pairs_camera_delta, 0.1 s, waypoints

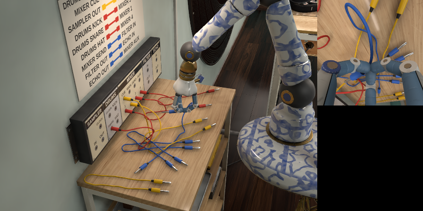R 90 21 1370, -9 84 53, 26 54 -80, 0, tips 0 -8 134, 7 5 134, -6 4 134. Base. Camera 896, -5 -83 -56

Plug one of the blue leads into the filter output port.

position x=+17 y=-43 z=+55 rotation rx=+0.5 ry=+6.8 rz=+7.2 thumb thumb_x=+0 thumb_y=+10 thumb_z=-7 index index_x=-12 index_y=-7 index_z=-9 middle middle_x=+9 middle_y=-7 middle_z=-9 | base forward=+0 left=+0 turn_left=+0.0
